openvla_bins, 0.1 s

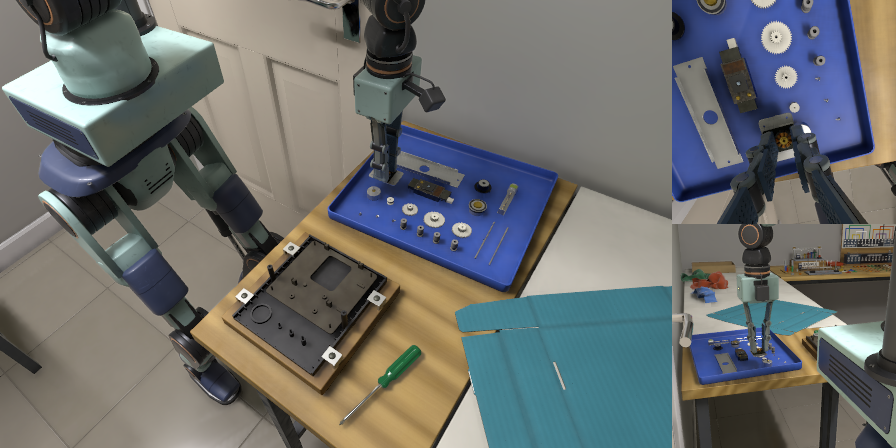R 84 -100 766, 6 66 75, -54 65 -53, 18. Base. Camera 585, -6 -65 -75

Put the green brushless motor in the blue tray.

130 130 137 128 128 128 1 128 128 128
